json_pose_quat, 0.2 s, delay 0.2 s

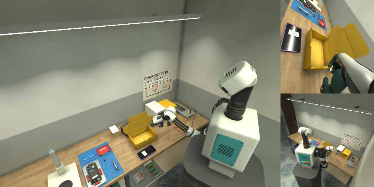R 472 -239 109, 11 -18 -98, 88 48 1, 20, tips 16 22 107, 17 71 108, 6 43 74, -10 40 66, -21 39 60. Base. Camera 57 614 999, 49 -72 -50, -84 -54 -4
{"arm": {"position": [0.472, -0.239, 0.109], "rotation": [0.095, 0.509, 0.854, -0.050], "gripper": 0.020, "thumb": [0.016, 0.022, 0.107], "index": [0.017, 0.071, 0.108], "middle": [0.006, 0.043, 0.074], "ring": [-0.010, 0.040, 0.066], "little": [-0.021, 0.039, 0.060]}, "base": [0.000, 0.000, 0.000]}

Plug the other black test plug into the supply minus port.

{"arm": {"position": [0.493, -0.238, 0.095], "rotation": [0.130, 0.368, 0.919, -0.053], "middle": [0.006, 0.043, 0.075]}}
